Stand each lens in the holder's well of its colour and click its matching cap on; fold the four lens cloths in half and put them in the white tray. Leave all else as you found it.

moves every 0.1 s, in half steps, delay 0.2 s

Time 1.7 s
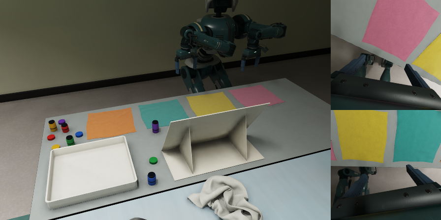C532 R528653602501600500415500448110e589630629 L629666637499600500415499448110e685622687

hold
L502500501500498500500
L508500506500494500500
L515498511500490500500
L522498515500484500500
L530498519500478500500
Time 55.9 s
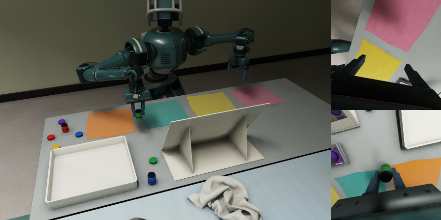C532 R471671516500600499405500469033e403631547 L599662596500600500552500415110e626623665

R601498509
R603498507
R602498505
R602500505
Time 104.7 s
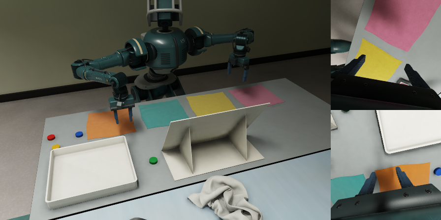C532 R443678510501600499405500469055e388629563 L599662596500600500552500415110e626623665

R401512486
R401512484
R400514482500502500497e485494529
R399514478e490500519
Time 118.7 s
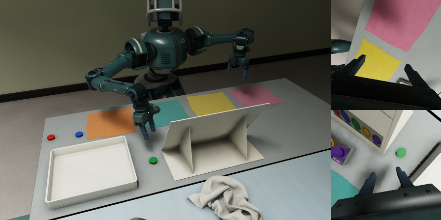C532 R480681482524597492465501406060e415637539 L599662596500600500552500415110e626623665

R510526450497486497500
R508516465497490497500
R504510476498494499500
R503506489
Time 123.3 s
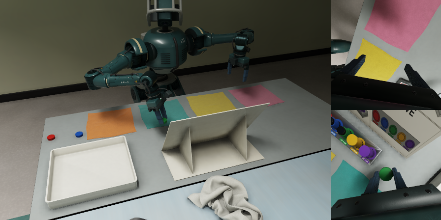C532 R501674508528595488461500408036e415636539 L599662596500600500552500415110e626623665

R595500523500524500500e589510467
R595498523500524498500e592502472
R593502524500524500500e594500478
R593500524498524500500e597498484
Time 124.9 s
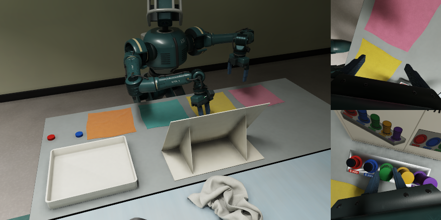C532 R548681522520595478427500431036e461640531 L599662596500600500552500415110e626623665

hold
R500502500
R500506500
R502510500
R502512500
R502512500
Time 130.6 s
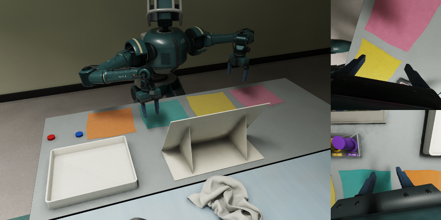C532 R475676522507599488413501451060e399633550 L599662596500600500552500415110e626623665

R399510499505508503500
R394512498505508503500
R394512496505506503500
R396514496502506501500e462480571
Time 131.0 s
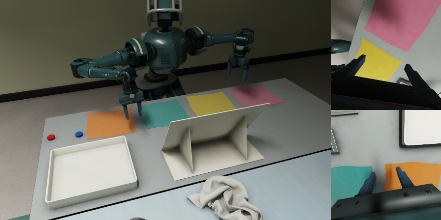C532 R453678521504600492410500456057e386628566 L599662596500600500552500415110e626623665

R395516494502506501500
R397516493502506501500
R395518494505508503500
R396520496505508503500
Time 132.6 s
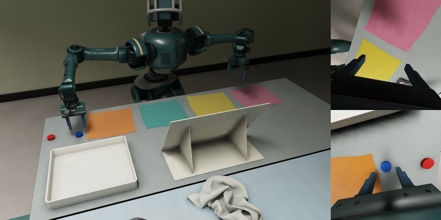C532 R388690516501600499405500469057e376620590 L599662596500600500552500415110e626623665

hold
R500502500500500500503
R500510500
R500520500500500500494
R500528500
R500532500502500500493
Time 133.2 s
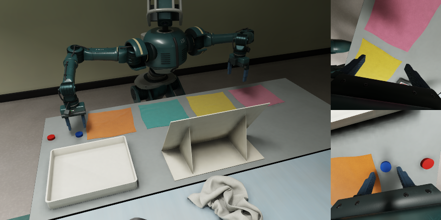C532 R388691516501600499405500469060e376620590 L599662596500600500552500415110e626623665

R500532500
R500532500
R500526502
R500518500
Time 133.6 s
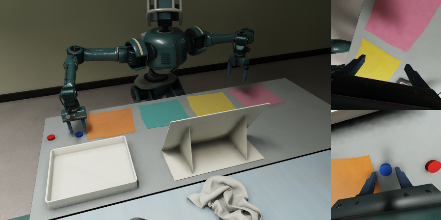C532 R388698516501600500405501469053e377621588 L599662596500600500552500415110e626623665

R500508500
hold
hold
R500500500500500500460
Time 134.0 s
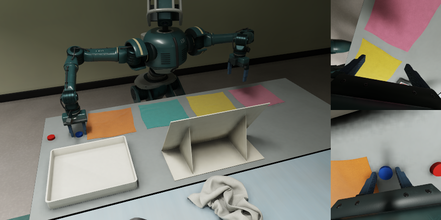C532 R388701516501600500405501469053e377621587 L599662596500600500552500415110e626623665

R500500500500500500460
R500500500500500500460
R500500500500500500460
hold
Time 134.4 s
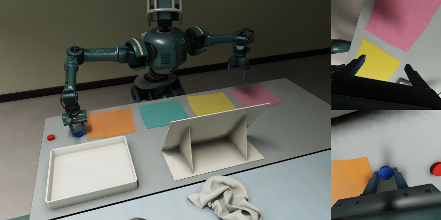C532 R388701516501600500405501469037e377621587 L599662596500600500552500415110e626623665

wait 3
R500486500
R502470500
R504450499e496500517
R510438499
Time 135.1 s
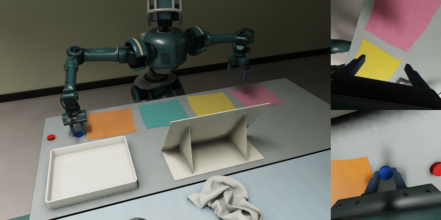C532 R388699516501600500405501469036e377620588 L599662596500600500552500415110e626623665

R536442505
R568454509
R590470512
R600482514
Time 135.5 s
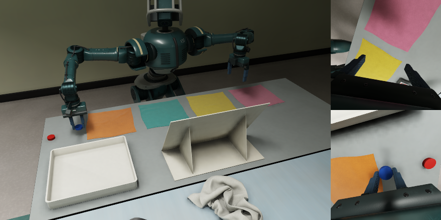C532 R393688517501600500405501469036e376620590 L599662596500600500552500415110e626623665

R604490513
R602492513
R602492513e509516463
R602490513e511522456
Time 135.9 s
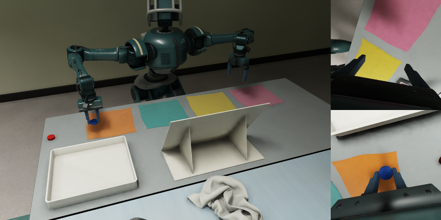C532 R414683520500600500405500469036e378620586 L599662596500600500552500415110e626623664

R602490513
R602490513
R602492513
R604492513
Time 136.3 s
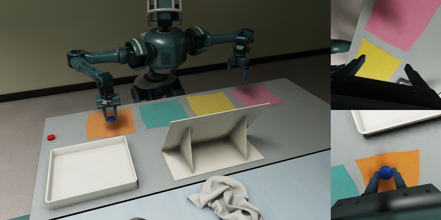C532 R435681524501600500405500469036e381625575 L599662596500600500552500415110e626623665

R604492511
R603492509
R601492507
R601494507
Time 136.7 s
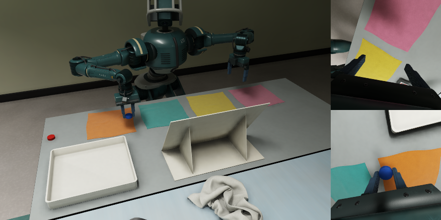C532 R457679526501600500405500469036e391630559 L599662596500600500552500415110e626623665

R602494505
R602494503e584516433
R601496501e588512440
R601496501e594512447
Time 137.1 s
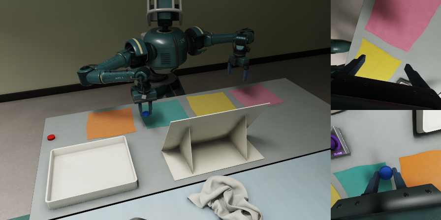C532 R479678528501600500405501469036e408635544 L599662596500600500552500415110e626623665

R603498500e595508453
R603498499e597504461
R604498496
R606498496
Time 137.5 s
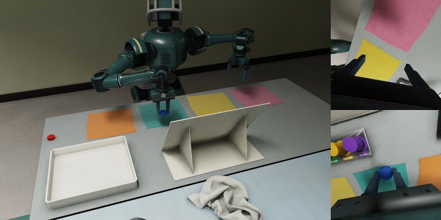C532 R500677529500600500405500469036e428637534 L599662596500600500552500415110e626624664

R604500494
R599500493
R601500493
R604500494
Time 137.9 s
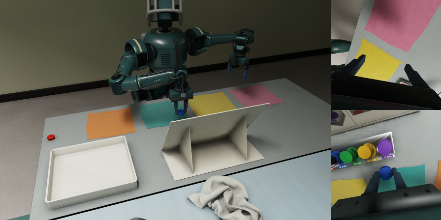C532 R522677529500600500405501469036e450638530 L599662596500600500552500415110e626624664

R604500494
R599498493
R593498493
R581500494
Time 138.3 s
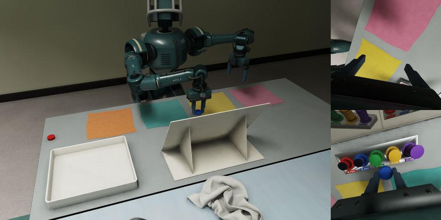C532 R544676528500600501405500469036e472636533 L599662596500600500552500415110e626624664

R561506495
R542512495
R524522496e519498510
R510530498e503504503
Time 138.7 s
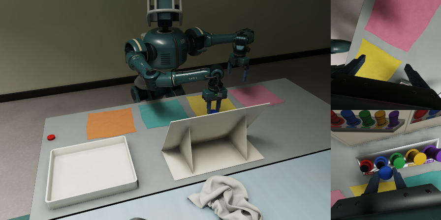C532 R559677528500600501405501469036e486635538 L599662596500600500552500415110e626624664

R501528498e498512500
R498524499
R498514500
R500504500
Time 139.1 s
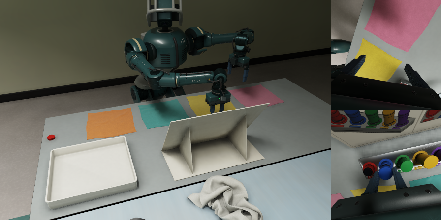C532 R562682527501600500405501469036e486637538 L599662596500600500552500415110e626623665

hold
hold
R500504500
R500510502
R502514501
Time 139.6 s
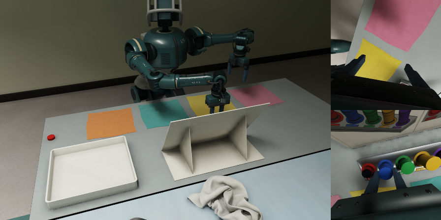C532 R561683527501600500405501469036e486637538 L599662596500600500552500415110e626623665

R502512500
R500508500
hold
hold
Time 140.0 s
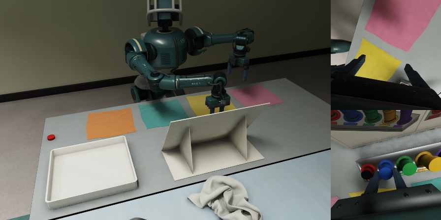C532 R562686527501600500405501469036e486638539 L599662596500600500552500415110e626623665

hold
R500506500
R500510500
R500514500
R500516500
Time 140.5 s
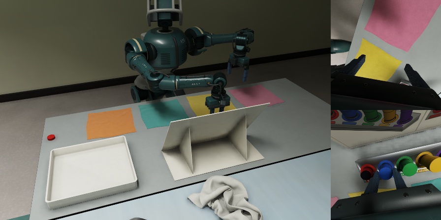C532 R562687527501600500405501469036e486639539 L599662596500600500552500415110e626623665

R500518500
hold
hold
R500508500
R500502500
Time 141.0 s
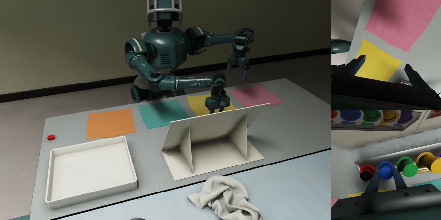C532 R562687527501600500405501469036e486639539 L599662596500600500552500415110e626623665

R500496500
R500492500
hold
R500494500
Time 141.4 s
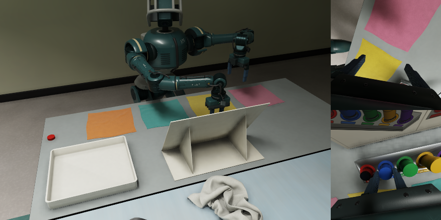C532 R562686527501600501405501469036e486639539 L599662596500600500552500415110e626623665

hold
hold
hold
R500504500
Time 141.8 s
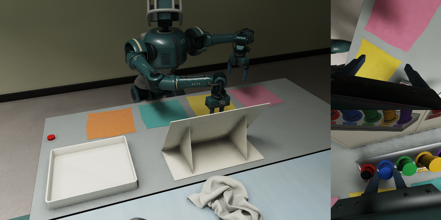C532 R562686527501600500405501469036e486638539 L599662596500600500552500415110e626623665

R500506500
R500508500
R500506500
hold
hold
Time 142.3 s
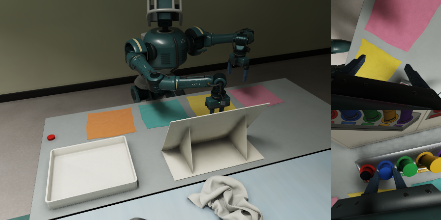C532 R562687527501600501405501469036e486639539 L599662596500600500552500415110e626623664

R500502500500500500514
R500500500500500500510
hold
hold
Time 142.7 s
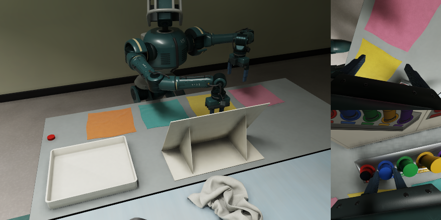C532 R562687527501600500405501469046e486639539 L599662596500600500552500415110e626623665

hold
hold
R500486500
R500470500
R496450499
